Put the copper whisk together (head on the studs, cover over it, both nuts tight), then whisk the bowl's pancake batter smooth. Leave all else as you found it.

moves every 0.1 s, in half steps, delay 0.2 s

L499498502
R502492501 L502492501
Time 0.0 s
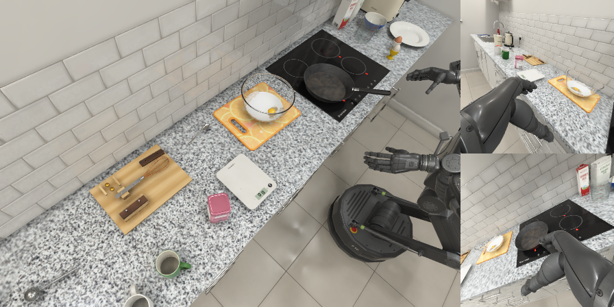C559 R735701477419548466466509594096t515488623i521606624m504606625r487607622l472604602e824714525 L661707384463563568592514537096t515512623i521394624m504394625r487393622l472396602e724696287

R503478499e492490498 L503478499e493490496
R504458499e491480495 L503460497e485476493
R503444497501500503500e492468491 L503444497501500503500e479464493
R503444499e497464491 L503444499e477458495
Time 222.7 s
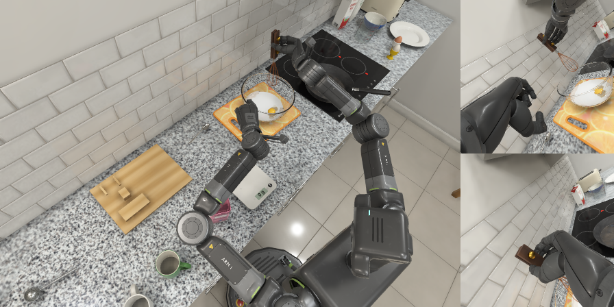C559 R561666480420524555557500582021t514529624i520565625m504565625r487565621l472563609e646687395 L534698412494582557507557418018t517476607i517430608m506456574r490460566l479461559e492697305

R493612489e523554505
R495608490e518552504
R495604488e514548502
R495594488e513544500
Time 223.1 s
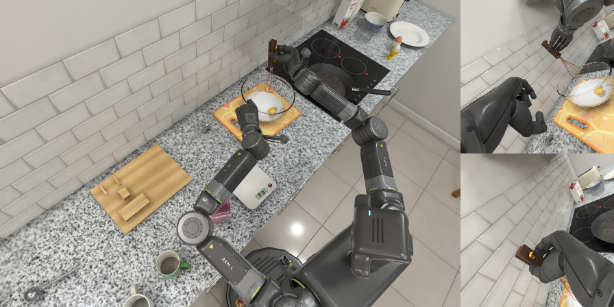C559 R560682479420524555557500582021t514529624i520565625m504565625r487565621l472563609e650696396 L534698412494582557507557418018t517476607i517430608m506456574r490460566l479461559e492698305

R495584490
R499570483
R519546439
R542526400e573514487
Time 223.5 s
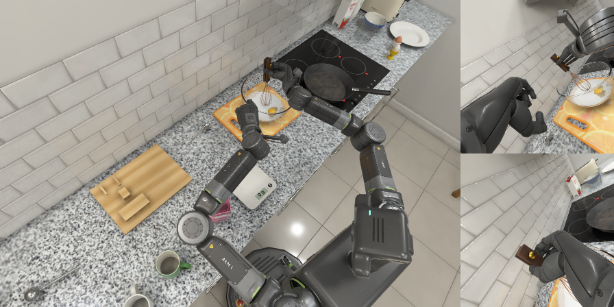C559 R559700478420524555557500582021t514529624i520565625m504565625r487565621l472563609e652704396 L534698412494582557507557418018t517476607i517430608m506456574r490460566l479461559e492697305

R554506423
R545498485
R504498562
R455500610e417498516
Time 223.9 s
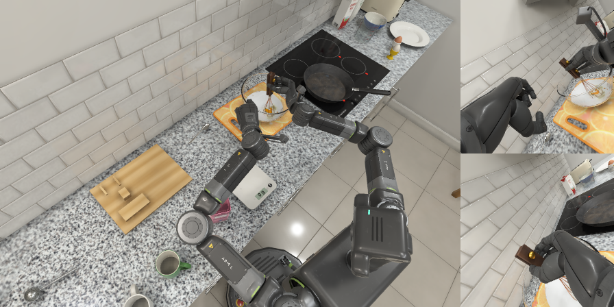C559 R567705465420524556557500582021t514528624i520565625m504565625r487565621l472563609e664706394 L534698412494582557507557418018t517476607i517430608m506456574r490460566l479461559e492697305

R416500614e374492519
R398494596e355488509
R411490549e378490501
R435488500e423496497
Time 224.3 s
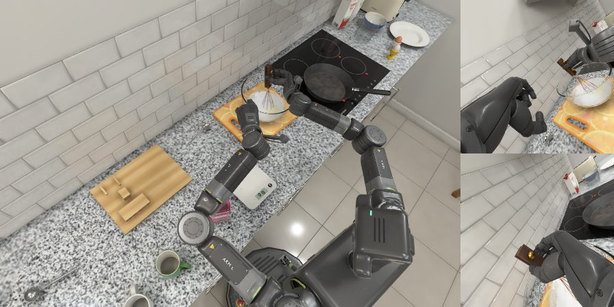C559 R558706484420524555557500582021t514528624i520565625m504565625r487565621l472563609e644705397 L534699413494582557508557418018t517476607i517430608m506456574r490460566l479461559e492698305

R486492452e506502500
R538496420e573508502
R583498409t503537483i500480492m500488495e616510499
R613496414e638506487
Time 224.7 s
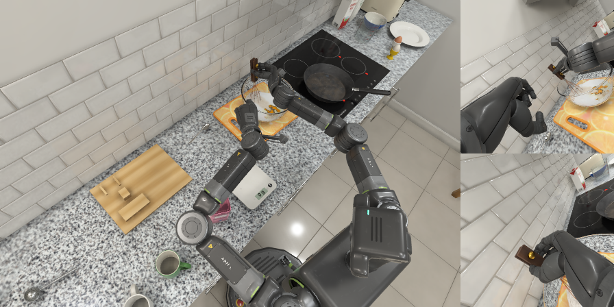C559 R548705483420524555557500582021t514528624i520565625m504565625r487565621l472563609e642705397 L533698412494582557507557418018t517476607i517430608m506456574r490460566l479461559e492697305

R619494435e635502478
R590496480e590498480
R535496523
R459498565
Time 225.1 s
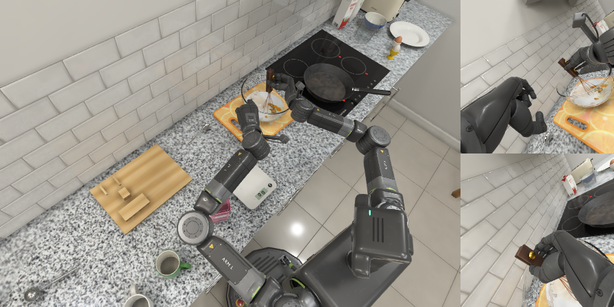C559 R569706469421524556557500582021t514528624i521564625m503565625r487565621l472563609e666706394 L534698412494582557507557418018t517476607i517430608m506456574r490460566l479461559e492697305

R399500575e378498522
R359498562e339494518
R361492529e348490504
R406492487e406498498
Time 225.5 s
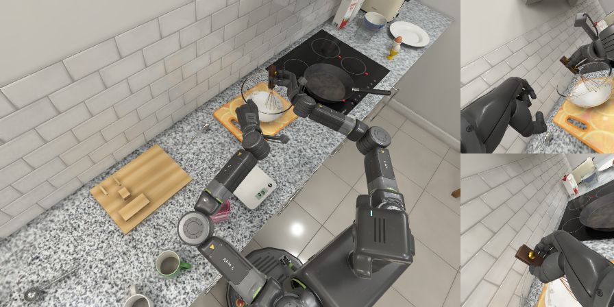C559 R560706481420524555557500582021t515528624i521565625m503565625r487565621l472563609e647705397 L534698412494582557508557418018t517476607i517430608m506456574r490460566l479461559e492697305

R474490456e488500498
R559494441e575506503
R620496446e631506497
R653498468e653504486
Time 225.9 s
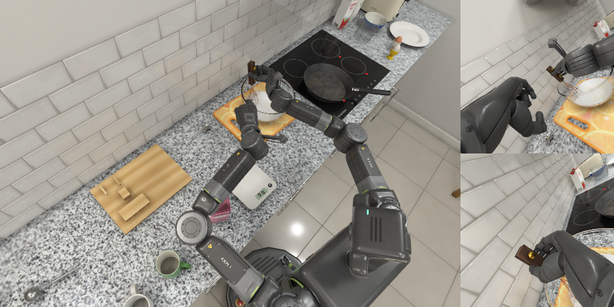C559 R546706479420524555557500582021t515528624i521564625m503565625r487565621l472563609e642705397 L533698412495582557508557418018t517476607i517430608m506456574r490460566l479461559e492697305

R642498495e631498478
R591496523
R518496537
R432498537
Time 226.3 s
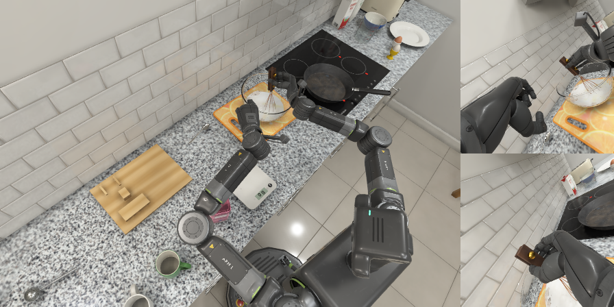C559 R572706475420524556557500582021t515528624i521564625m503565625r487565621l472563609e666705394 L534698412494582557507557418018t517476607i517430608m506456574r490460566l479461559e492697305

R373500523
R345496493e357498514
R360492466e377494503
R418490447
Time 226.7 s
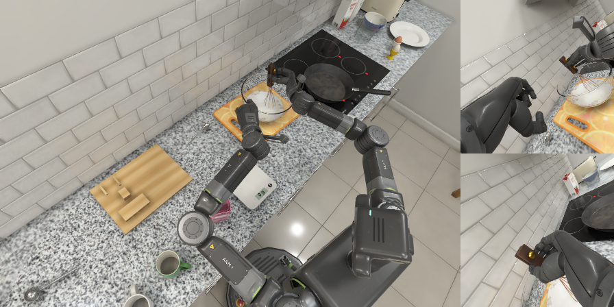C559 R559706481420524555557500582021t515528624i521565625m503565625r487565621l472563609e647706397 L533698412494582557508557418018t517476607i517430608m506456574r490460566l479461559e492697305

R493494448e504518499
R578498472
R613500494
R589498505
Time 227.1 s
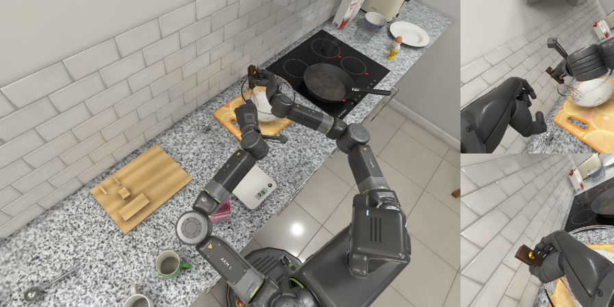C559 R546706473420524555557500582021t515528624i521565625m503565625r487565621l472563609e644708397 L533698412495582557507557418018t517476607i517430608m506456574r490460566l479461559e492697305

hold
R499494496
hold
hold
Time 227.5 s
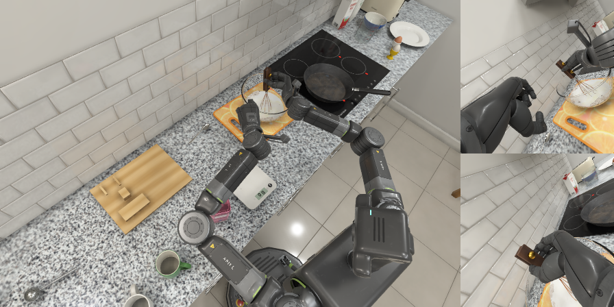C559 R561706474420524555557500582021t515528624i521565625m503565625r487565621l472563609e654709396 L534698412494582557507557418018t517476607i517430608m506456574r490460566l479461559e492697305

hold
hold
R504496499
R503496499
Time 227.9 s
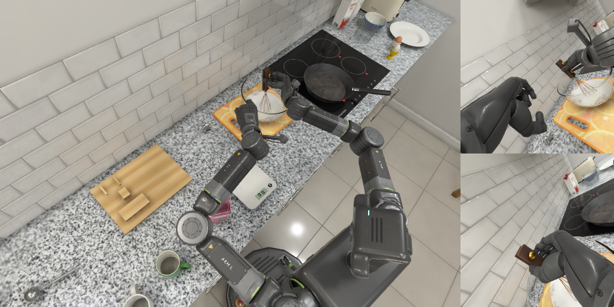C559 R560706474420524555557500582021t515528624i521565625m503565625r487565621l472563609e654708396 L534698412494582557507557418018t517476607i517430608m506456574r490460566l479461559e492697305

hold
hold
hold
hold
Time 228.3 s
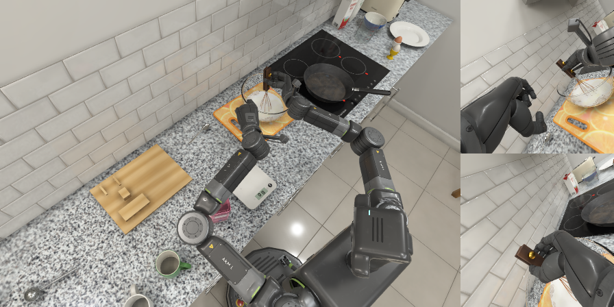C559 R561706474420524555557500582021t515528624i521565625m503565625r487565621l472563609e655708396 L534698412494582557507557418018t517476607i517430608m506456574r490460566l479461559e492697305

hold
hold
hold
hold
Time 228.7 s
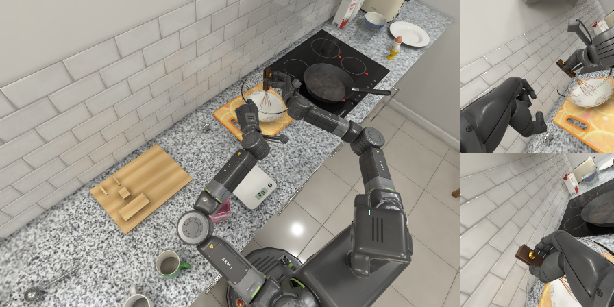C559 R561706474420524555557500582021t515528624i521565625m503565625r487565621l472563609e655708396 L534698412494582557507557418018t517476607i517430608m506456574r490460566l479461559e492697305

hold
hold
hold
hold
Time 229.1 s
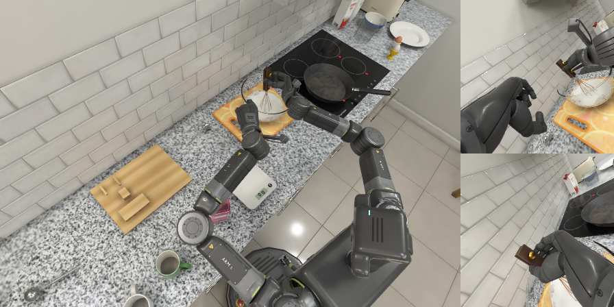C559 R561706474420524555557500582021t515528624i521565625m503565625r487565621l472563609e655708396 L534698412494582557507557418018t517476607i517430608m506456574r490460566l479461559e492697305

hold
hold
hold
hold
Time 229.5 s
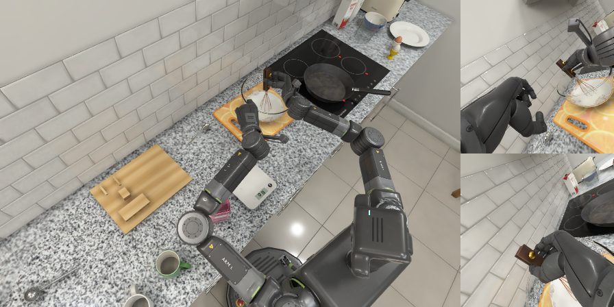C559 R561706474420524555557500582021t515528624i521565625m503565625r487565621l472563609e655708396 L534698412494582557507557418018t517476607i517430608m506456574r490460566l479461559e492697305

hold
hold
R503490545
R505482592
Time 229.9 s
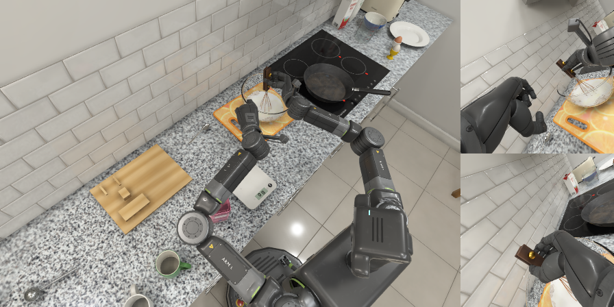C559 R561706474420524555557500582021t515528624i521565625m503565625r487565621l472563609e655708396 L534698412494582557507557418018t517476607i517430608m506456574r490460566l479461559e492697305

R507476624e433476506
R488480605e415472503
R435484547e394478498
R385490472e396492492
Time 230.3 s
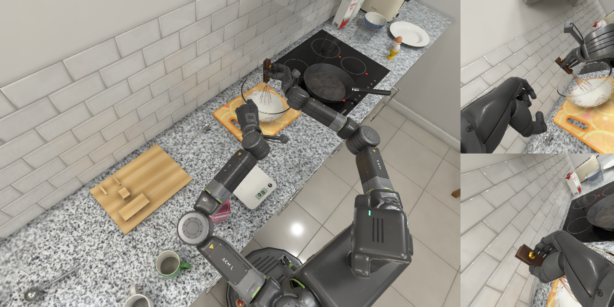C559 R561704491420524555557500582021t515528624i521565625m503565625r487565621l472563609e644705397 L534698412494582557507557418018t517476607i517430608m506456574r490460566l479461559e492697305

R380492401e441504494
R419494365e496512499
R484496357e549516505
R534498366e576518505
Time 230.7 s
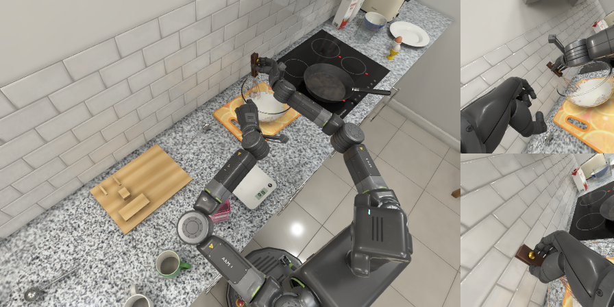C559 R542702485420524555557500582021t515528624i521565625m503565625r487565621l472563609e632705396 L533698412495582557508557418018t517476607i517430608m506456574r490460566l479461559e492697305

R587498391e613512500
R620500425e633508492
R599506510e593504492
R545516602e515504498
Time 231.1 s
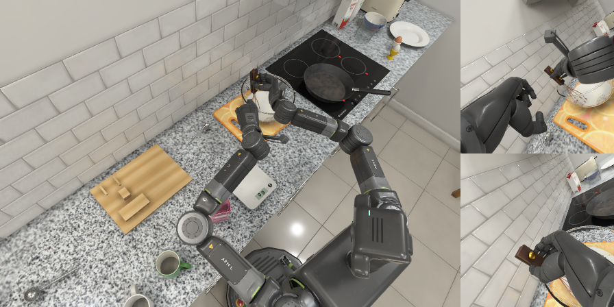C559 R551702461421524556557500582021t514528624i521564625m503565625r487565621l472563609e652707396 L534698412494582557507557418018t517476607i517430608m506456574r490460566l479461559e492697305

R508514655e454500506
R504498652e439486508
R517480638
R546476586
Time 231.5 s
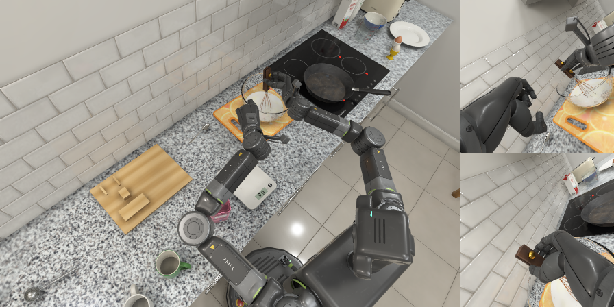C559 R560705480420524555557500582021t514528624i521564625m503565625r487565621l472563609e650707396 L534698412494582557507557418018t517476607i517430608m506456574r490460566l479461559e492697305

R587482511
R606490435e629506484
R589494383e639506472
R536498358t503537483i498479492m502488495r501495498e598502474
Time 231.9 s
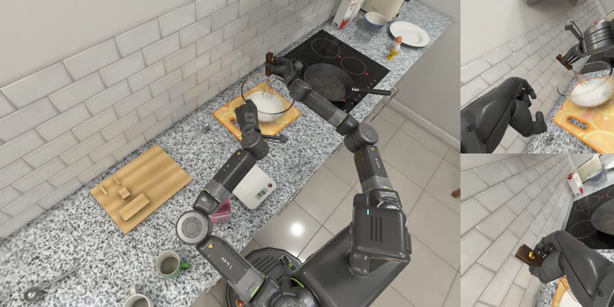C559 R570702492420524555557500582021t515528624i521565625m503565625r487565621l472563609e658706395 L533698412495582557508557418018t517476607i517430608m506456574r490460566l479461559e492697305

R475498354
R420502374
R378498409i500480493e417508522
R386502481e400502523
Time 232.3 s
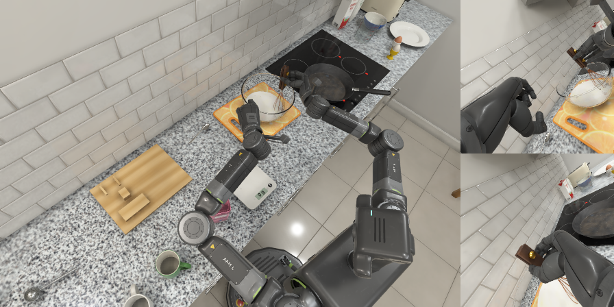C559 R576702467421524556557500582021t515528624i519565625m505565625r488564621l472563609e668707393 L534698412494582557507557418018t517476607i517430608m506456574r490460566l479461559e492698305

R439512581e420504515
R487516647e439500508
R502504647e437492505
R489486620e421482504
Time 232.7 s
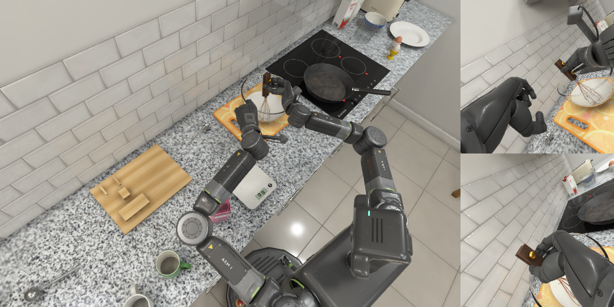C559 R558704470421524556557500582021t515529624i518565625m505565625r488564621l472563609e652707396 L533698412495582557508557418018t517476607i517430608m506456574r490460566l479461559e492697305

R478478604e404480499
R450480553i502480493r501497499e403482496
R410488478e416492492
R407492408e464504495
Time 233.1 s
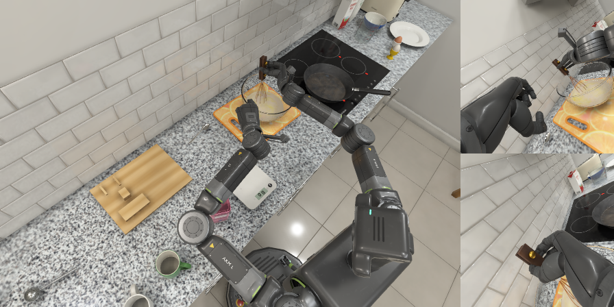C559 R555703494420524555557500582021t515529624i518565625m505565625r488564621l472563609e636704396 L534698412494582557507557418018t517476607i517430608m506456574r490460566l479461559e492697305

R441494374e508514501
R490494365e549514505
R543496369e587514504
R590498388e620508500
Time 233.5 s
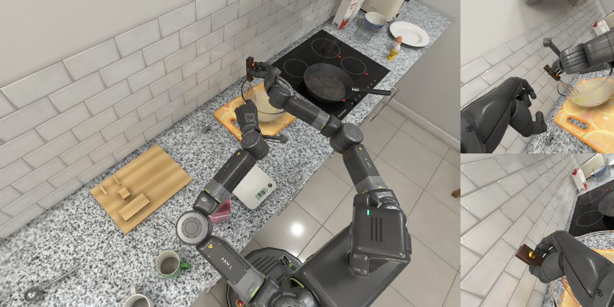C559 R541702477420524555557500582021t515529624i520565625m505565625r489565621l472563609e636705396 L533698412495582557508557418018t517476607i517430608m506456574r490460566l479461559e492697305

R631500430e642506490
R635502484e634504481
R569508560e556504490
R492518619e460502506
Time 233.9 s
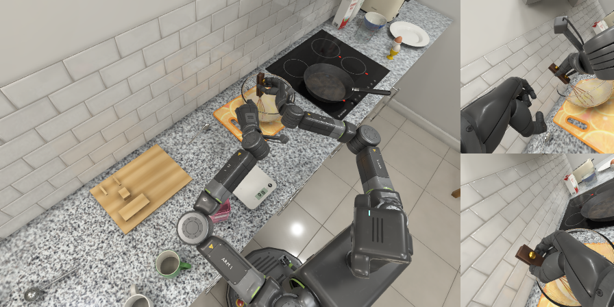C559 R559702459421524556558500582021t514529624i520565625m506565625r489566621l472563609e660707395 L534698412494582557507557418018t517476607i517430608m506456574r490460566l479461559e492697305

R448512637
R456496625
R474480609
R493476596
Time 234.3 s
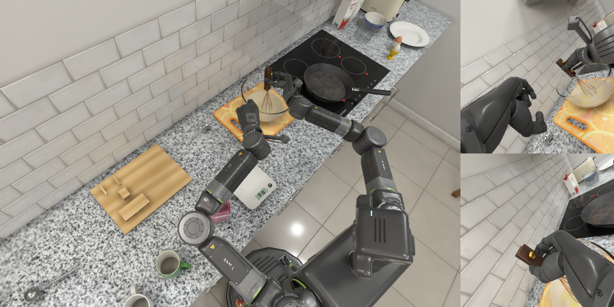C559 R559705480420524555557500582021t514529624i520565625m506565625r489565621l472563609e648707397 L533699413494582557508557418018t517476607i517430608m506456574r490460566l479461559e492697305

R545480556
R601490505
R625494449
R609496407
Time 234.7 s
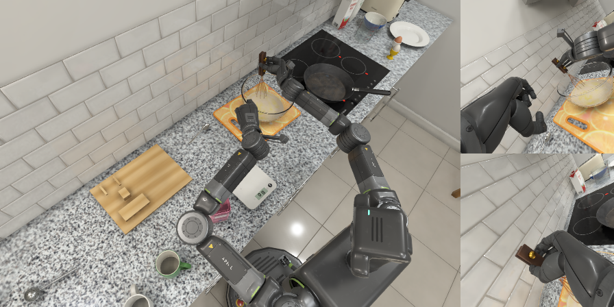C559 R561702496420524555557500582021t515529624i520565625m506565625r489565621l472563609e646705397 L533698412495582557507557418018t517476607i517430608m506456574r490460566l479461559e492697305

R559494374t504536483i500479492m499488495r500497499
R510496356
R450498360e512504495
R406498384e458502512
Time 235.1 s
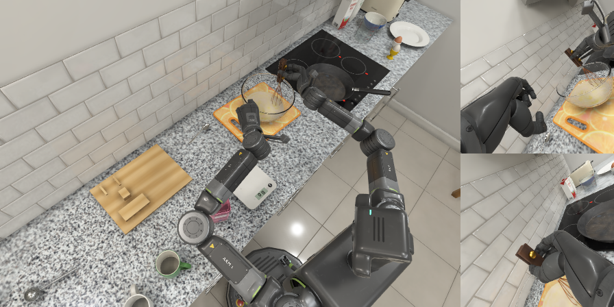C559 R579702478420524556557500582021t515529624i519565625m505565625r489565621l472563609e669709392 L535698412494582557507557418018t517476607i517430608m506456574r490460566l479461559e492697305

R398504470e420504521
R423514572e410504520
R458518621
R484510583
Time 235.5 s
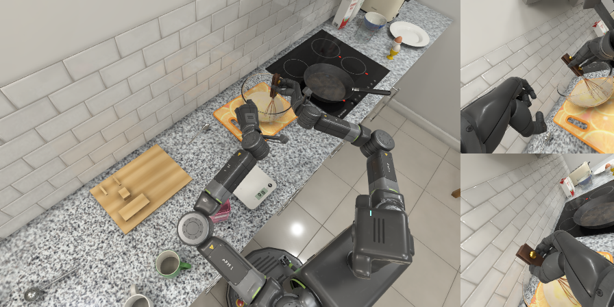C559 R563703463420524556557500582021t515529624i519565625m504565625r488565620l472563609e658710395 L533698412495582557508557418018t517476607i517430608m506456574r490460566l479461559e492697305

hold
hold
hold
hold
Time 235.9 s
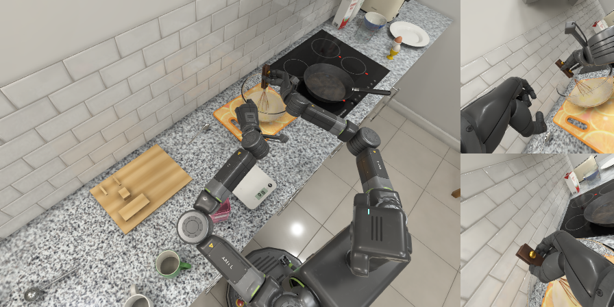C559 R560706478420524555557500582021t515529624i519565625m504565625r488565620l472563609e652710396 L534698413494582557507557418018t517476607i517430608m506456574r490460566l479461559e492697305

hold
R496498499
R494498498
R494496498
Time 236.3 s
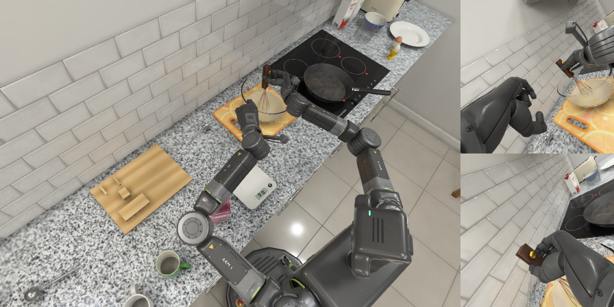C559 R560706477420524555557500582021t515529624i519565625m504565625r488565620l472563609e652710396 L534698412494582557507557418018t517476607i517430608m506456574r490460566l479461559e492697305

hold
Rt503536484r500498500
hold
hold
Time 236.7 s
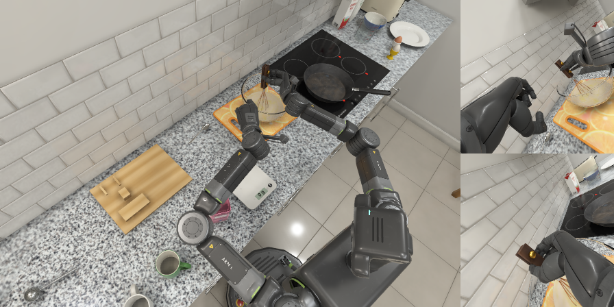C559 R559706478420524555557500582021t515529624i519565625m504565625r488565620l472563609e651710396 L534698412494582557507557418018t517476607i517430608m506456574r490460566l479461559e492697305

hold
R499496496
hold
hold
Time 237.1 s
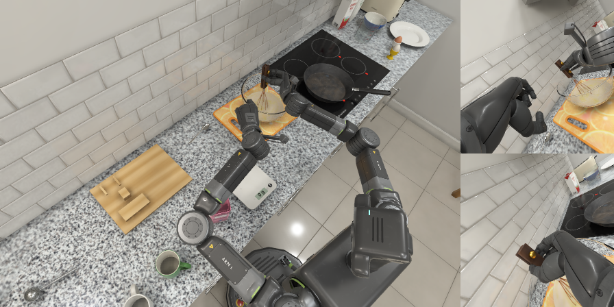C559 R559706478420524555557500582021t515529624i519565625m504565625r488565621l472563609e651710396 L534698412494582557507557418018t517476607i517430608m506456574r490460566l479461559e492697305

hold
hold
hold
hold
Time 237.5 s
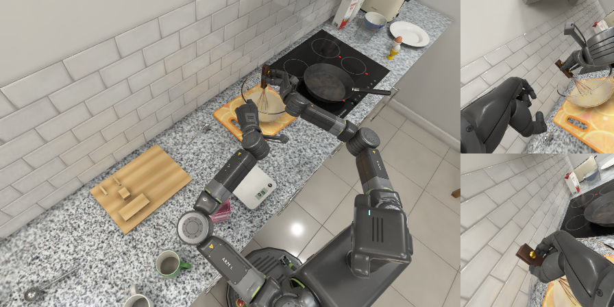C559 R559706478420524555557500582021t515529624i519565625m504565625r488565621l472563609e651710396 L534698412494582557507557418018t517476607i517430608m506456574r490460566l479461559e492697305

hold
hold
hold
hold
